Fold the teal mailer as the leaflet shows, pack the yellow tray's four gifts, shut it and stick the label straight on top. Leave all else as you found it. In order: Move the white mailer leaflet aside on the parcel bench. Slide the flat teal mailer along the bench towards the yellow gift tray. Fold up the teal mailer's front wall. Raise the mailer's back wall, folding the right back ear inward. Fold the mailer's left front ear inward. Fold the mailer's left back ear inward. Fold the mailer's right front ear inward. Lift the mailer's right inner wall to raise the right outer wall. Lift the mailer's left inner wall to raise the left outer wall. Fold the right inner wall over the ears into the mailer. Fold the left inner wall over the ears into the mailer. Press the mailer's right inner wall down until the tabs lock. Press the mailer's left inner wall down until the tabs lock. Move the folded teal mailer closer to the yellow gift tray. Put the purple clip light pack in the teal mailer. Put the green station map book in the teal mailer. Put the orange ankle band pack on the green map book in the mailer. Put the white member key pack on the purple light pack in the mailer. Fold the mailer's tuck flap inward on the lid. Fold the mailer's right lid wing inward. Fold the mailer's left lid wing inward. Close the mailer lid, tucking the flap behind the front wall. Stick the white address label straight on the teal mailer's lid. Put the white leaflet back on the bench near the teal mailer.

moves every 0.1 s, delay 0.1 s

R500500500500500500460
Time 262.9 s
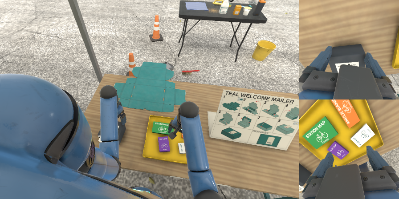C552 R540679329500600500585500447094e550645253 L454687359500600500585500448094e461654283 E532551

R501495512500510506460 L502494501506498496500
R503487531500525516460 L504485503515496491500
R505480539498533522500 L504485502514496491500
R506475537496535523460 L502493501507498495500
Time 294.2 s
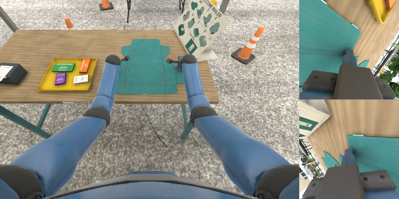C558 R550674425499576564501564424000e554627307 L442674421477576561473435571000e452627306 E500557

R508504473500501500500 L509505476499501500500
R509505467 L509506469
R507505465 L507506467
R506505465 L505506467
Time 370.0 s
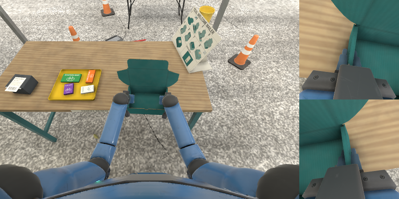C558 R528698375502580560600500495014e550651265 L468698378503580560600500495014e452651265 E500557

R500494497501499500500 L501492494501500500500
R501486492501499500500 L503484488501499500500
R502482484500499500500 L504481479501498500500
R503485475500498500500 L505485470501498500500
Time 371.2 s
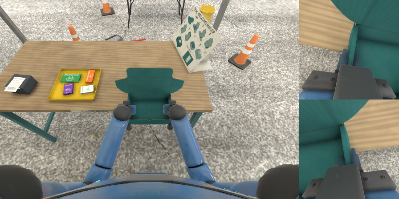C558 R531690355499580560600500501014e555654245 L471689354499580560600501501014e449654243 E500557

B503505498
B508515495
B513525492
B518534489
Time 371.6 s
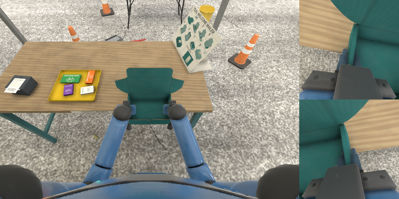C558 R530689356499580560600501501014e554654246 L470689355498580561600501501014e447654244 E500557

B523542487
B526549485
B528553483
B529554482
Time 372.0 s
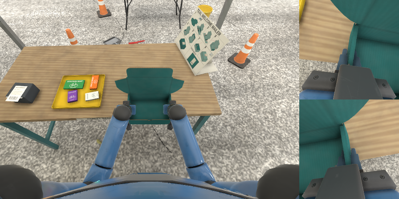C558 R531690355499580560600500501014e555654245 L471689354499580560600501501014e449654243 E500557

B530555482
B530554482
B528551483
B525546485
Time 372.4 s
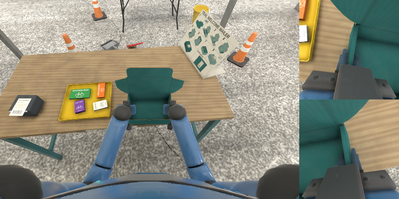C558 R531690355499580560600500501014e556654245 L471689354499580560600501501014e449654243 E500557

B521539487
B517531489
B512522492
B506513496
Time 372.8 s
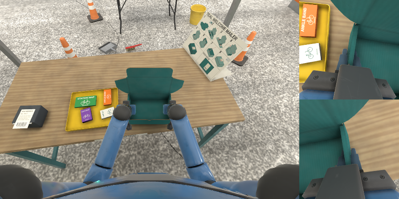C558 R532690355500580560600500501014e557654244 L472689354499580560600500501014e450654243 E500557

hold
hold
hold
hold
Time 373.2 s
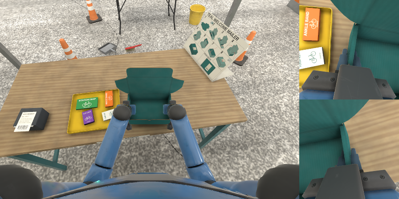C558 R531690355499580560600500501014e556654245 L471689354499580560600501501014e449654243 E500557

hold
hold
hold
R500499499500499500500 L501499499
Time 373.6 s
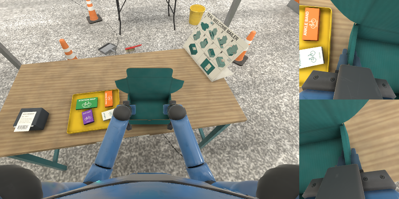C558 R531690355499580560600500501014e556654244 L471689354499580560600501501014e449654243 E500557

hold
hold
R500509500500500500500 L500509500
R499517500 L500518500
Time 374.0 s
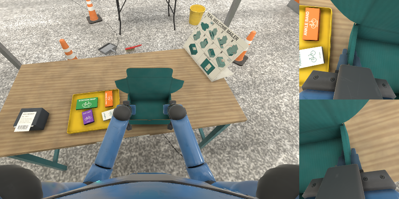C558 R531690355499580560600500501014e555654245 L471689354499580560600501501014e449654243 E500557

R499517499 L500518500
R500512499500500500524 L500513500500500500524
R500507499 L500507500
R500503499 L500503500
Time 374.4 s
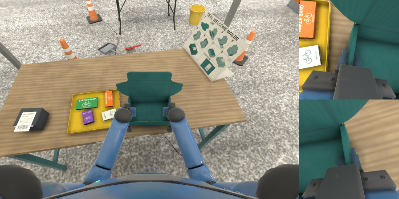C558 R531696355499580560600500501014e556654244 L471696354499580560600501501014e449654242 E500557

hold
R500503500
L500501500
hold
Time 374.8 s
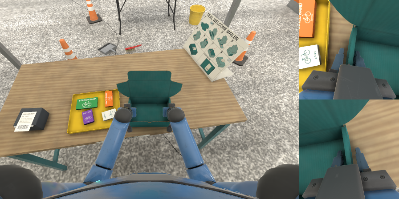C558 R531697355499580560600500501038e556654244 L471697355499580560600501501037e449654243 E500557

hold
R500501500
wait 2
R500499500 L500499500
R500493500e500492499 L500493500e500492499
R500484500e500483499 L500484500e500483499
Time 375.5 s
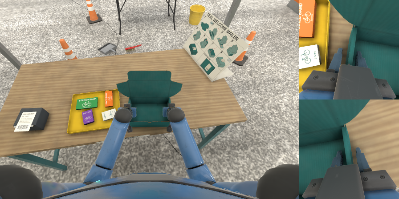C558 R531697355499580560600500501038e556654244 L471697354499580560600501501038e449654243 E500557

R500477500e500479499 L500477500e500479499
R501475500e500480500 L500475499e500480500
R501476500e500480500 L500476500e500480500
R500480500e500480500 L500480500e500480500
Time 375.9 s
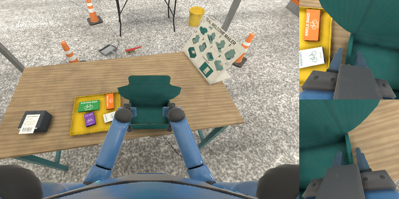C558 R531696355499580560600500501038e556655244 L471695354499580560600501501038e449655243 E500557

R500482500e500480499 L500482500e500480500
R500486500e500480499 L500487500e500480499
Re500488500 L500494500e500488500
hold
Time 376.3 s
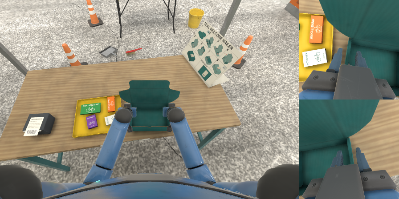C558 R531697355499580560600500501038e556654244 L472697354499580560600501501038e449654243 E500557

hold
hold
hold
R507485493499498500500 L497490498499500500500
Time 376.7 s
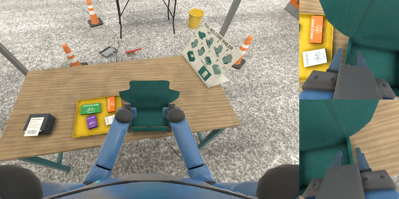C558 R531698355499580560600500501038e556654244 L471697354499580560600501501038e449654242 E500557

R517472485498496501500 L492482496498499500540
R528470479498493501500 L480489494495496501540
R536474475499490501500 L467501492491493501540
R541477472501488502500 L454509492487491501540
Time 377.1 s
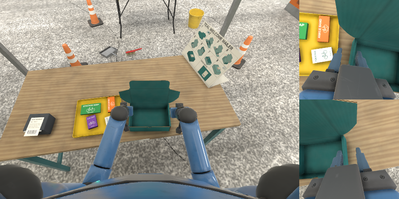C558 R541687348493581558599502510038e557654238 L465693352496583555600502505047e449654243 E500557

R543478472504487502500 L445513491484490500500
R543478473507486500500 L443515490484489499500
R540479475509487499500 L443515489484489498500
R525487484507492499500 L443515489484490497500
